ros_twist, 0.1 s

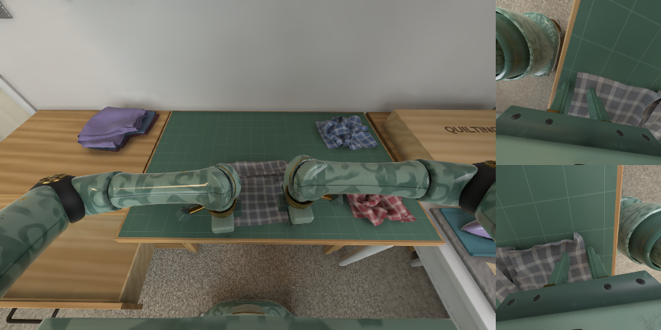R 375 -119 813, 3 1 -100, -99 -10 -3, 34. L 352 60 813, 3 0 -100, 100 9 3, 34. Base. Head 0 52. Camera 158 0 1325, 62 0 -78, 0 -100 0

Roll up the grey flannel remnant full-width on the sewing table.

right_twist: {linear: {x: 0.012, y: 0.000, z: 0.000}, angular: {x: -0.01, y: 0.09, z: 0.00}}
right_gripper: {position: 0.029}
left_twist: {linear: {x: 0.010, y: 0.000, z: 0.000}, angular: {x: 0.01, y: -0.03, z: 0.01}}
left_gripper: {position: 0.029}
cmd_vel: {linear: {x: 0.000, y: 0.000}, angular: {z: 0.00}}
head: {pan: 0.00, tilt: 0.00}
